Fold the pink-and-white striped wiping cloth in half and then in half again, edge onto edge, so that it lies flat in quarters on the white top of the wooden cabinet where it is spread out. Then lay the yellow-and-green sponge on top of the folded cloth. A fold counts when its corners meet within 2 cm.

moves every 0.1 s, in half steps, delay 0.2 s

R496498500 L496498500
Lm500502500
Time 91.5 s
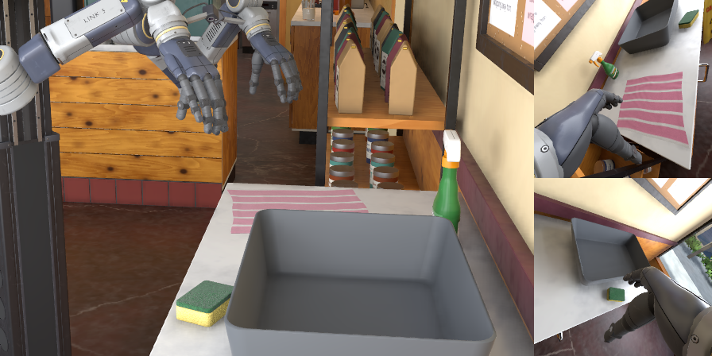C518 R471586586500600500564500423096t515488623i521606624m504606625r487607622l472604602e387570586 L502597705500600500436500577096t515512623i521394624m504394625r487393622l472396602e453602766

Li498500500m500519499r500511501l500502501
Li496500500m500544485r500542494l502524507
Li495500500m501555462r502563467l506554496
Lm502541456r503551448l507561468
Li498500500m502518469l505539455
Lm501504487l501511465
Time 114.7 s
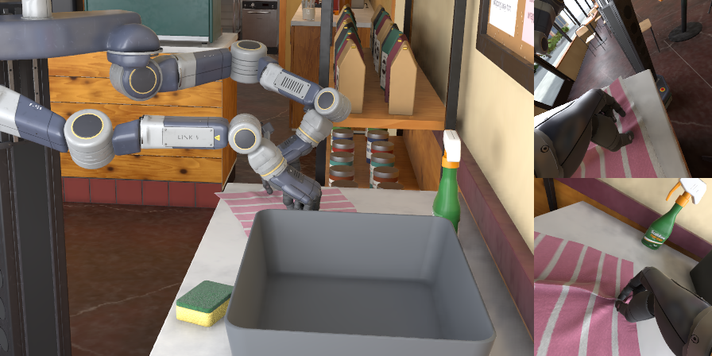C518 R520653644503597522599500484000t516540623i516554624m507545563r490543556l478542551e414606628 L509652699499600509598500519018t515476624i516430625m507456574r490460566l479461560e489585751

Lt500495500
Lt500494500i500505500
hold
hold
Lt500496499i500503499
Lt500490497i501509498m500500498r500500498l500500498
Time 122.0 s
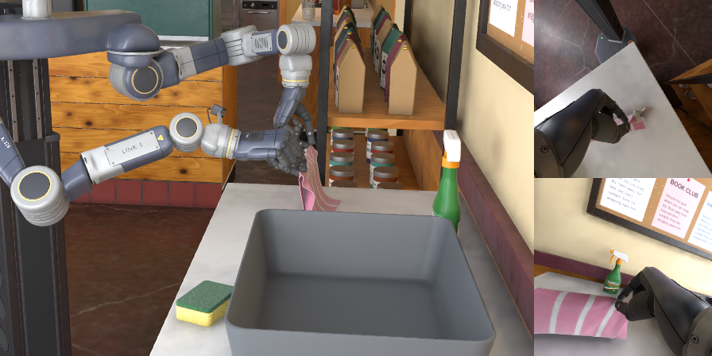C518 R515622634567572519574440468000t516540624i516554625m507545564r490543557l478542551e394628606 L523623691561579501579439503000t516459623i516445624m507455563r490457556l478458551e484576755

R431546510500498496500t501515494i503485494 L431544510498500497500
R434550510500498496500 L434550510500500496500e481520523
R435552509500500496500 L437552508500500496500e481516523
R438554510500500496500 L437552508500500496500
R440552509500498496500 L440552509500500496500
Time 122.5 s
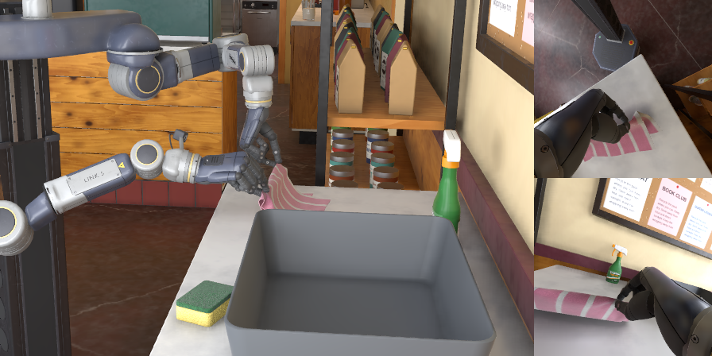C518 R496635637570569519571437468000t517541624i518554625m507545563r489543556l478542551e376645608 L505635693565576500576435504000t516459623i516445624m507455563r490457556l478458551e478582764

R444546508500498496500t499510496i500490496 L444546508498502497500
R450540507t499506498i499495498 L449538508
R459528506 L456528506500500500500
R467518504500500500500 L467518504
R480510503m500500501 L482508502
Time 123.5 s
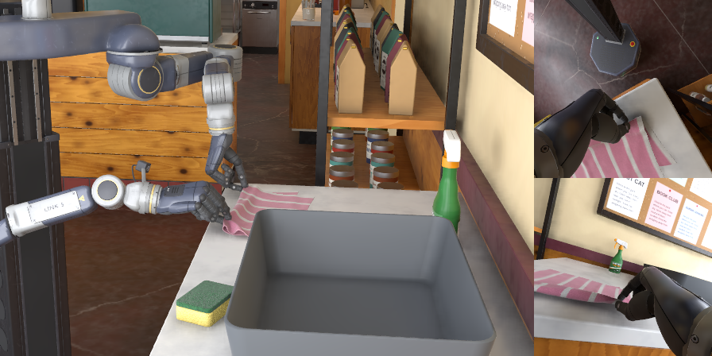C518 R479650639572566519569434469000t516540624i516554625m507545564r490543557l478542551e351660622 L487650696567574499574433504000t516458623i516445624m507455563r490457556l478458551e473589769

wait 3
Rt500505498i501496498m500500501l500499501 Lt501490496i502510496r500500501l500500501
Rt500498500i500501500m500498503r500499504l501498503 Lt500499499i500503499m500500502r500500503l500500503
Rt499491500i499508500m500500506l501498506 Lt500509501i499494501m499501506r500501505l501502506
Rt499489501i498509501m500499508r500498507l501499504 Lt499512501i498490501m499501510r500502505l501503507
Ri499508501 Lt499512502i498489502r500501504l500501503
Rm499500505r500499504l500500502 Lt499506501i499495501m500500505l500500502
Lt500502500m500500502r500500502l500500502
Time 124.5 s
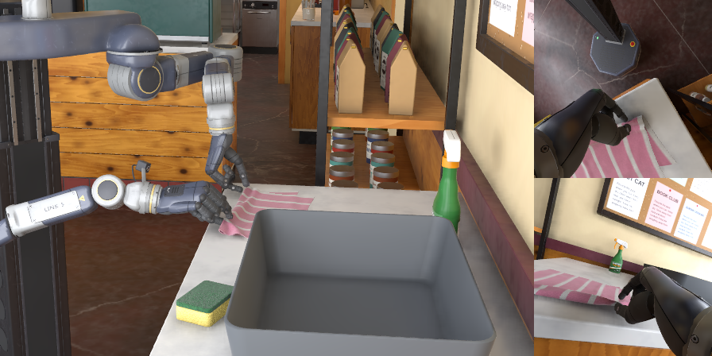C518 R479649639572567519569434469004t515533624i516560625m507544570r490541562l479540556e352660622 L487650696567574499574433504002t515465624i516441625m506457569r490458561l479460556e473589769

Rl500500502 Lr500500502
Rr500500501 Lr500500502
Rl501500501
R490492499 L491492501r500501501
R478480495 L479478501
R470470490499500503500 L472466501501500502500r500501501
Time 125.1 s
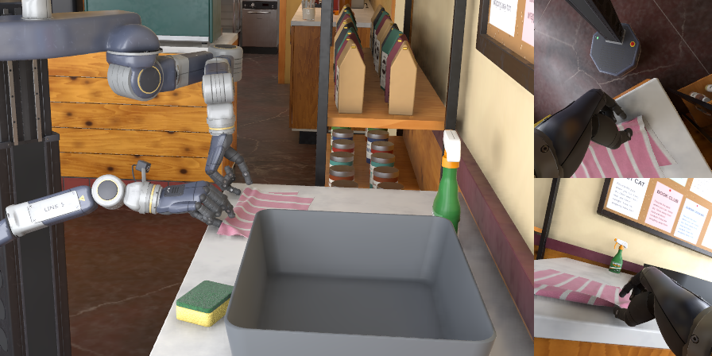C518 R479649639572567519569434469010t515529625i515564626m506544574r490540566l478539559e352660622 L487650696567574499574433504010t515471624i515436626m506457574r490458565l478461559e473589769

R473462491499500506500 L476460499501500506500
R491464489498500515500 L496462498504500514500
R519472488498498527500e566450417 L527470495507500524500e519480481
R538476486498498532500t500498500i499503500e589430412 L553478491508502528500i500499500e526484474
R548482482497500533500e593424429 L565484491506502529500
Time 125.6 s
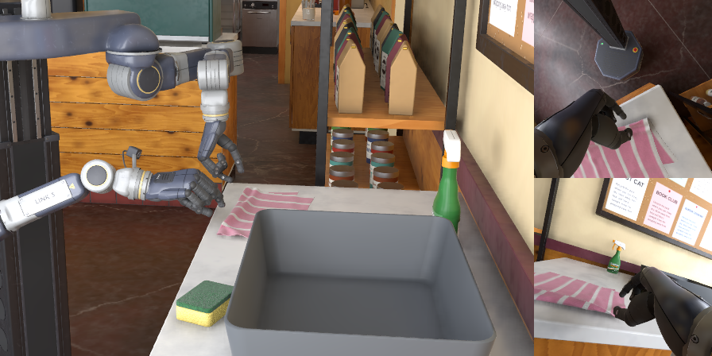C518 R474642637568571519573438469010t515529625i515564626m506544574r490540566l479539559e352658616 L482641696563578500578437503010t515471624i515436626m506457574r490460566l478461559e474586768

R551486483496500531500i500502500e589424450 L566490492506500529500
R549490484496498528500e581426467 L563494492508502528500
R546494483498498527500e572430479 L560496491507502526500e535476450
R546496483498500527500 L560500491506502525500e531458448
R544498484497500525500 L561502493507502524500e532460441
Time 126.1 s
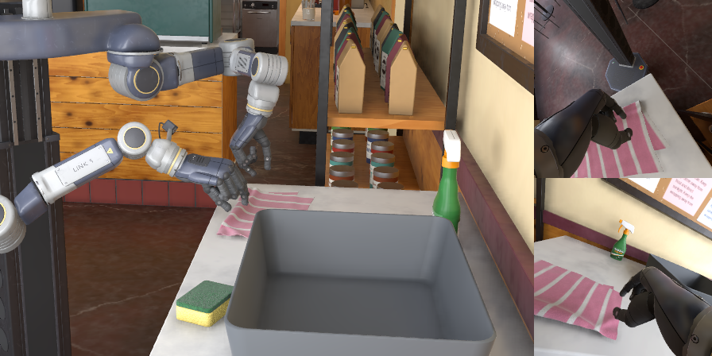C518 R486639632544588517588462472013t515527625i515566626m506544575r490540566l479539559e376638599 L499638694538592505592462498010t515471624i515435626m506457574r490460566l478461559e483584759

R543502485497500525500 L559504492506500522500e533476435
R540506485498500523500 L554506493504500521500e530488437
R537508487498500523500 L548510494504502521500e529496433
R530510488496500521500 L542510495504502518500e525506438
R523510491497500518500 L533510496504500514500e521518447
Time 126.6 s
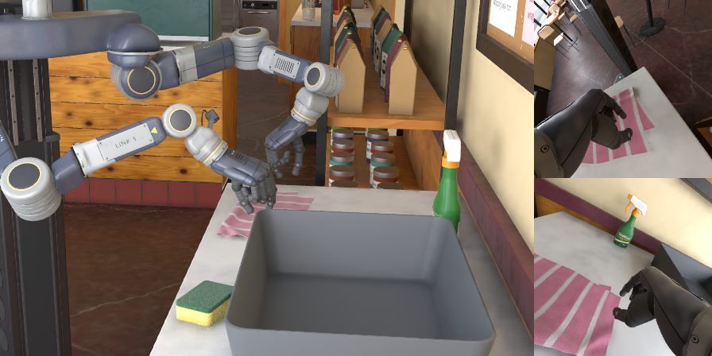C518 R498640628520597515595485473013t515527625i516566626m506544575r490540566l479539559e393621600 L515640691516598510599485496010t515471624i515435626m506457574r490460566l478461559e491576743

R515512493498500513500 L520512497503500512500e514522461
R508514498500500507500 L511514498502500508500
R503510498499500503500 L504512500
hold
R496500500 L496500500500500500500
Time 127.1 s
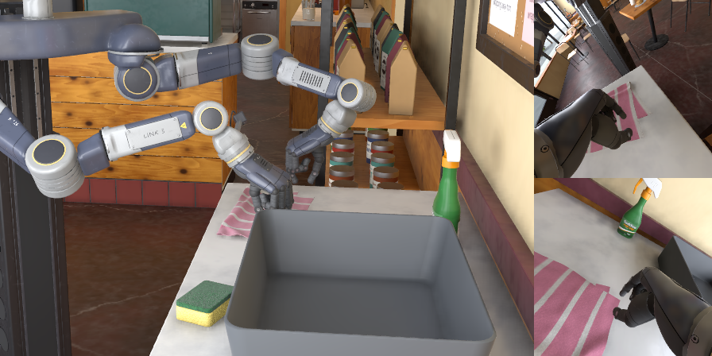C518 R504644626505599514596499473013t515527625i516566626m506544575r490540566l479539559e402613606 L523644690501599512600499495010t515471624i515435626m506457574r490460566l478461559e496579731

L496498500
hold
L498500501500496500500
R498502501 L500500500500490500500
R497506502 L500504500500482500500
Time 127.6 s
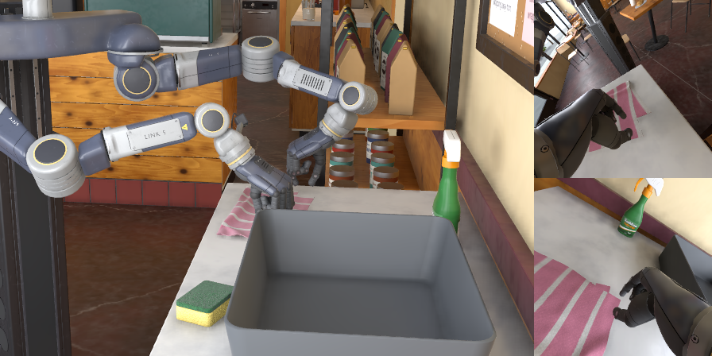C518 R504645626504599514596499473013t515527625i516566626m506544575r490540566l479539559e402613606 L523645690501599513600500495010t515471624i515435626m506457574r490460566l478461559e496580730

R497510502498500501500 L500510500500478500500
R497514502 L500516500500480500500
R497520502 L500520500500486500500
R497522502500502500500 L499522498500492500500
R497522499 L497520499499496498500e501508497
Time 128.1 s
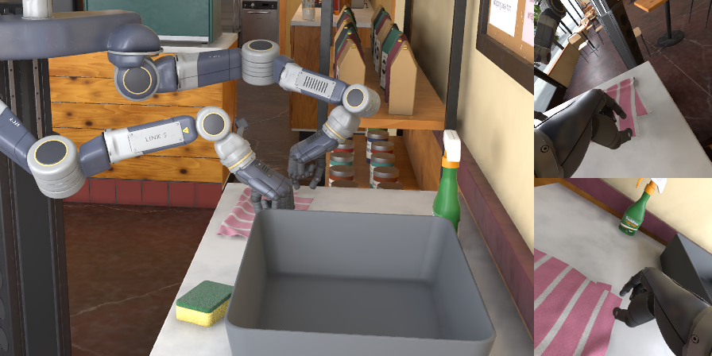C518 R504647626504599513596500473013t515527625i516566626m506544575r490540566l479539559e402614607 L524647690498599513599500510010t515471624i515435626m506457574r490460566l478461559e496583732

R497518499 L496516500e501504497
R496512500 L496512500
R497506502 L497508499
Ri499501500 Lt500501501
R497506499 L498506501
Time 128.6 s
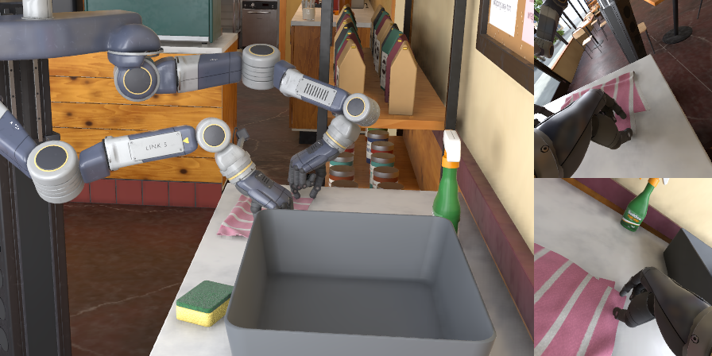C518 R504652626504599513596500473013t515527625i516566626m506544575r490540566l479539559e401616607 L524652690498599512599500514010t515471624i515435626m506457574r490460566l478461559e496585732

hold
Rt501499500
Rt500505500i500495500 Lt500495500i500505500
hold
Rt500505500i500494500 Lt500494500i500506500
Rt500505500i501494500 Lt500494500i501506500
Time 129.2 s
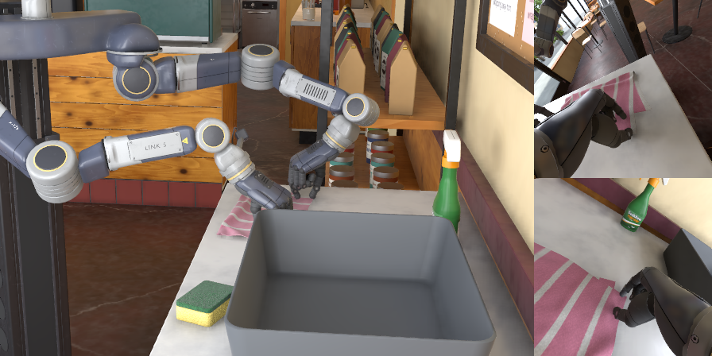C518 R504652626504599513596499473010t515529625i515564626m506544575r490540566l479539559e402616607 L524652690499599512599500514008t515469625i515437626m506457574r490460566l478461559e496585732

Rt500505500i501494500 Lt500495500i501506500
Rt500505500i501494500 Lt500494500i501507500
Rt499505500i500494500 Lt500494499i501507499
Rt499505500i500494500 Lt500494500i501507499
Rt499505500i501493499 L498506501t499494500i501507498
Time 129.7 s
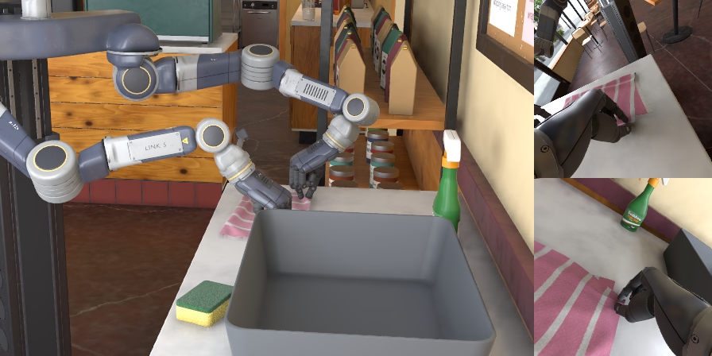C518 R504652626504599513596499473000t516536625i516556626m506544575r490540566l479539559e402616607 L524652690498599512599500514000t515461625i516445626m506457574r490460566l478461559e496585732

Rt499506499i501493498 Lt500492497i501510497m500500499
Rt499506499i500497499 Lt501485494i503517494m500500497r500500497l501500497
R497508499t500510497i502491497m500500499r500500499 Lt502479491i504522491
Rt501517494i503484494m501500497r500500497l500500497 Lm500500497r500500497
Rt501521492i504480492 Lt501479492m500500497r500500497l501499498
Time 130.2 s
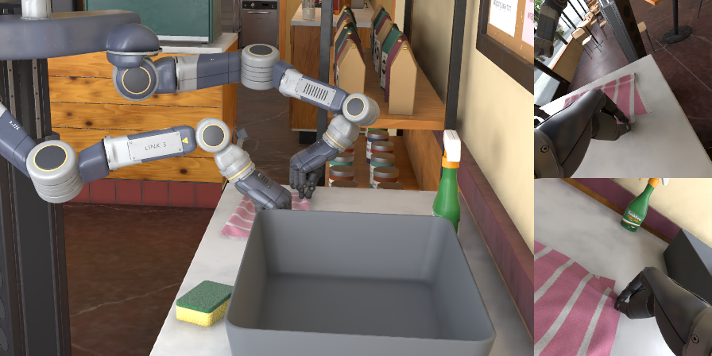C518 R504652626504599513596500473000t516538626i516553626m506544575r490540566l479539559e402616607 L524652690499599512599500514000t516461625i517447626m506457572r490460564l479461558e496585732

Rt501523491i503480491m500500497r500500497 Lm500500497l501499498
Rm500500497r500500497l501501498 Lm500500497r500500497l500500498
Rm500500497l501501498 Lm500500497r500500497l500500498
Rm500500497r500500497l501501498 Lm500500497l500500498
Rm500500497r500500497l500500498 Lm500500497r500499497l500499498
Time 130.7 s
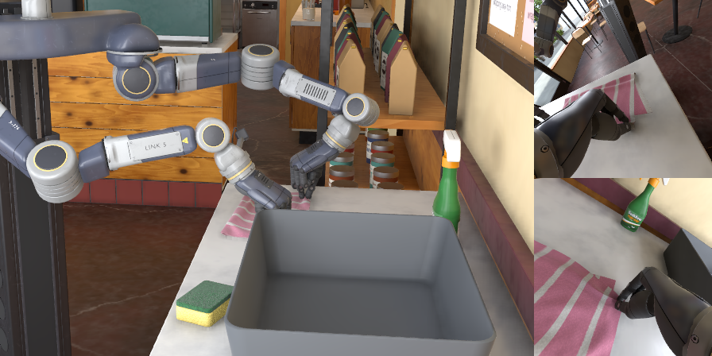C518 R504652626504599513596500473000t516540625i516553626m506544570r490540562l479540555e402616607 L524652690499599512599500514000t516460625i517447626m506457568r490460560l479460555e496585731

R496500500m500500497l500500498 L496498500m500500497l500499498
R493486500m500500497r500501497l500500498 L492486502m500499498
R487470501500498500500m500500497l500501498 L483468506501498497500r499499499l500499499
R480454505500496500500 L468454508500496493500m500499499
R471448511500494500500m500501498r500501499l500501499 L455448514499494491500r500498499e478458549
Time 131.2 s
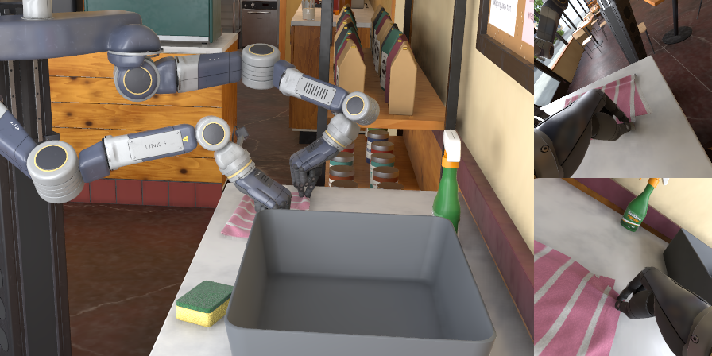C518 R504651626504599513596500473000t516540625i516553626m506544565r490541558l479541552e402616607 L523651690499599512599500514000t516460625i517447626m506456563r490459557l478459552e496585732

R467450515500490500500 L446448519497492488500e468452559
R466454514501490502500r500501499 L442450520498490485500e462456564
R466458516501490502500r500501499 L437454520498488485500
R463460516500488500500r499502499 L433460520496488486500e454484566
R460464515500488500500e488492481 L429464522496490486500r499500500e452504567
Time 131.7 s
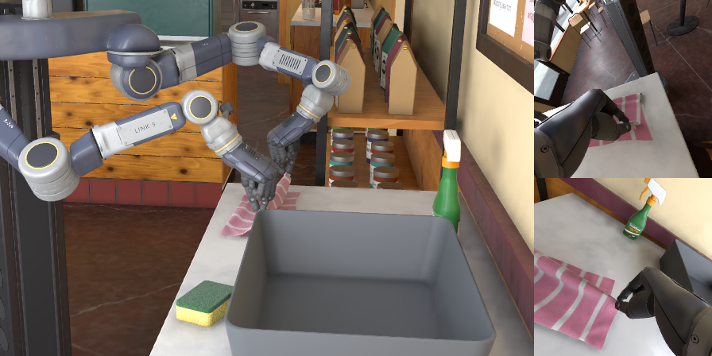C518 R497638629502599514598501480000t516540625i516553626m506545563r490542556l478542551e400614603 L511637694510599512597488521000t515460625i517447626m506455563r490457556l478458551e488573748

R457468515501490502500 L429466522498490485500e452510563
R454472517501490502500 L428470521498490485500e451506554
R453478515501492502500 L429476518497492488500e452508548
R451482512501492502500 L431480514498494492500e457508541
R453488508 L439486512497494495500e466510528
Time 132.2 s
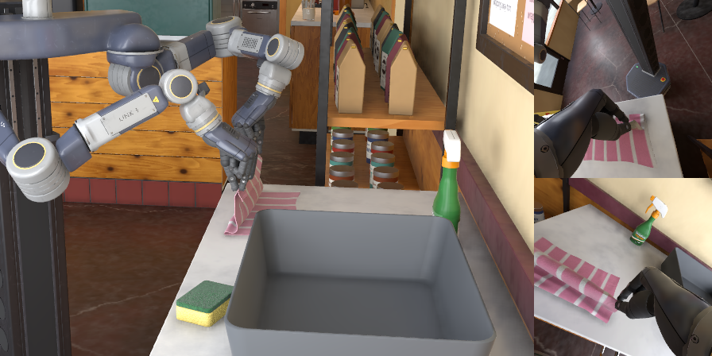C518 R485629634501599514599501490000t515540625i516553626m506545563r489543556l478542551e396613598 L492628700523597511592475531000t515460625i517447626m506455563r490457556l478458551e474572766

R459494506500498500500 L451494509e475508520
R472498503500498500500 L468498505e487504510
R487500501 L485498502500500500500e497502502
hold
R498498501
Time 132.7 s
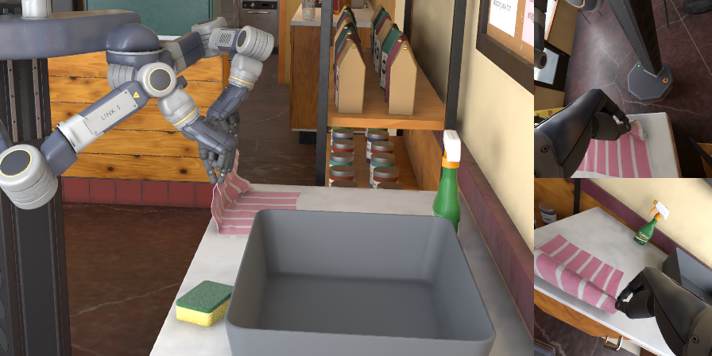C518 R476627635500599514600501493000t515540625i516553626m506545563r489543556l478542551e391615594 L480626702526596510590472535000t515460625i517447626m506455563r490457556l478458551e465573773

hold
hold
hold
hold
hold
hold
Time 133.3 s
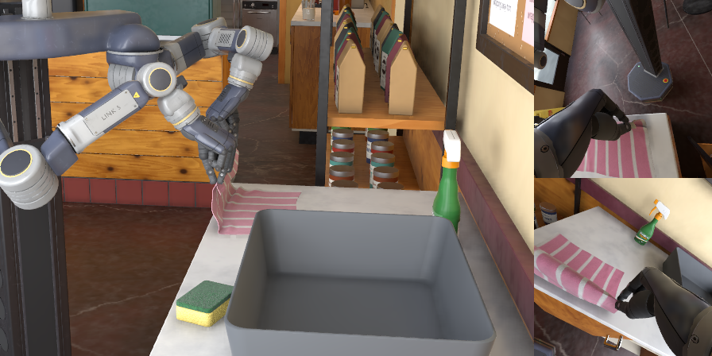C518 R476627636500599514600501493000t515540625i516553626m506545563r489543556l478542551e391615594 L480626703526596510590472535000t515460625i517447626m506455563r490457556l478458551e465573774

hold
R513500502 L513500502
R530502503500502500500 L532504502501500502500
R546506502 L549508500500500504500
R557512498 L560512498501500509500e536512475
R561518496499500498500 L565520495501500513500e545512466
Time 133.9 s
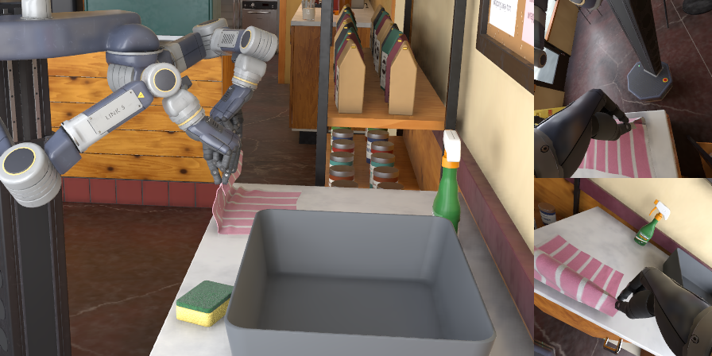C518 R479627636499599514600502493000t515540625i516553626m506545563r489543556l478542551e393614596 L484626703526596510590473535000t515460625i517447626m506455563r490457556l478458551e467574773

R561522496 L567526494502500515500e549518461
R561526496 L565528495502500518500e550522455
R558532495 L563534496502500518500e548512449
R555538497501500497500 L561538496502500518500e545506447
R552538496500500496500 L556540496501500516500e544514445
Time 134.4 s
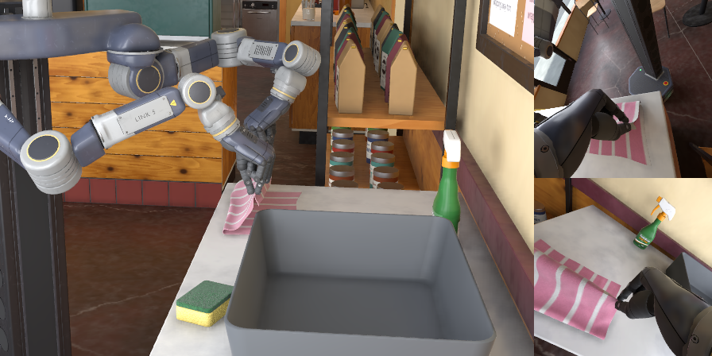C518 R497633635499599514600502493000t515540625i516553626m506545563r489543556l478542551e402610604 L502632702512599511593485535000t515460625i517447626m506455563r490457556l478458551e478579763

R542538495 L547540497501500513500
R531538497 L537538499501500509500
R521532499 L523532500500500504500
R512522500 L512524500501500502500
R503512501 L504512500
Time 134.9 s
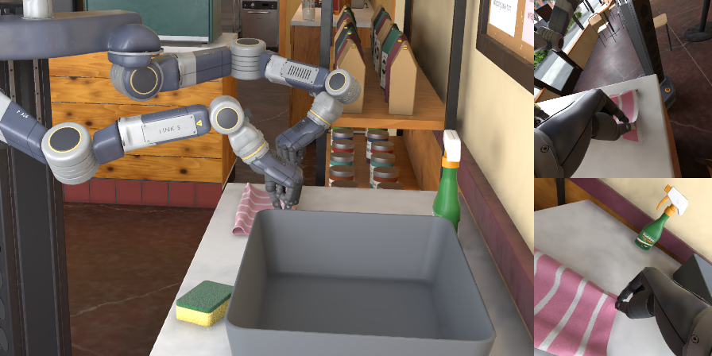C518 R510644634500599514600501493000t515540625i516553626m506545563r489543556l478542551e408609613 L516644701497599512594499534000t515460625i517447626m506455563r490457556l478458551e489584750

hold
hold
hold
hold
hold
hold
